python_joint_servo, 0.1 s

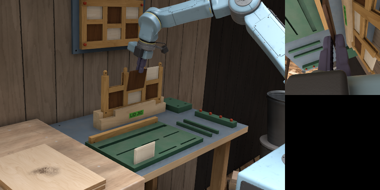R joints 15 46 44 74 -59 69 -77, 705 84 247, 26 0 -97, 97 1 26, 5. Torso joints 586. Base. Camera -202 987 511, 67 -68 -28, -70 -71 5
arm.servo_j([0.261, 0.806, 0.761, 1.291, -1.025, 1.210, -1.342])
arm.gripper.move(0.005)
torso.move(0.586)
base.move(0.000, 0.000, 0.000)

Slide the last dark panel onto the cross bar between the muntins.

arm.servo_j([0.277, 0.826, 0.749, 1.148, -1.024, 1.291, -1.486])
arm.gripper.move(0.000)
